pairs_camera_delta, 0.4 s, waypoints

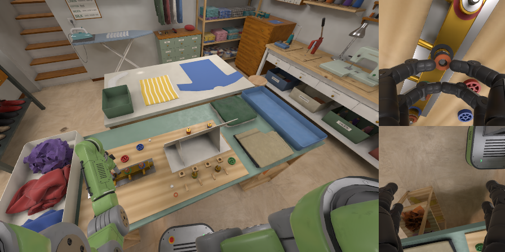R 486 398 540, 0 65 76, -99 8 -7, 126, tips 18 -74 147, 18 74 147, -18 74 147, -18 -74 147. L -413 257 764, 0 65 76, -74 -51 44, 17, tips 18 17 131, 18 -16 131, -18 -6 130, -18 6 130. Base. Camera 828, 0 -65 -76

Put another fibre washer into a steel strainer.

R: position x=+0 y=+0 z=+0 index index_x=+0 index_y=+0 index_z=+0 middle middle_x=+0 middle_y=+0 middle_z=+0 ring ring_x=+0 ring_y=+0 ring_z=+0 | L: position x=+0 y=+7 z=+8 rotation rx=+0.1 ry=-0.1 rz=+0.1 grip=-15 thumb thumb_x=+0 thumb_y=-4 thumb_z=-2 index index_x=+0 index_y=+7 index_z=-3 middle middle_x=+0 middle_y=+4 middle_z=-2 ring ring_x=+0 ring_y=-4 ring_z=-2 | base forward=+0 left=+0 turn_left=+0.0
